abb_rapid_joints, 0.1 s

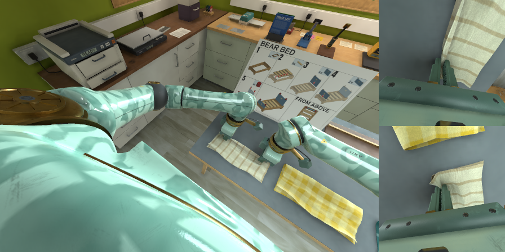R joints 73 22 -95 91 -137 93 135, 432 -76 14, -1 0 -100, -100 1 1, 2. L joints 57 22 -74 91 95 -112 10, 437 89 14, -2 0 -100, -100 0 2, 8. Torso joints 421. Base. Head 37 56. Camera 97 43 546, 44 34 -83, 60 -80 0
T_ROB_R: MoveAbsJ [73.1,22.4,-95.4,91.3,-136.9,93.1,134.8], vmax, fine, tool0;
T_ROB_R: g_MoveTo 2.3;
T_ROB_L: MoveAbsJ [57.5,22.5,-73.5,91.1,94.6,-112.1,10.1], vmax, fine, tool0;
T_ROB_L: g_MoveTo 7.8;
Set_torso [420.9];
Set_base [0.0,0.0,0.0];
Set_head [37.2,56.2];

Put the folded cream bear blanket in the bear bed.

T_ROB_R: MoveAbsJ [73.2,22.9,-95.5,92.5,-136.8,93.7,135.2], vmax, fine, tool0;
T_ROB_R: g_MoveTo 1.6;
T_ROB_L: MoveAbsJ [57.6,22.6,-73.9,91.7,95.1,-112.5,10.9], vmax, fine, tool0;
T_ROB_L: g_MoveTo 6.0;
Set_base [0.0,0.1,0.0];
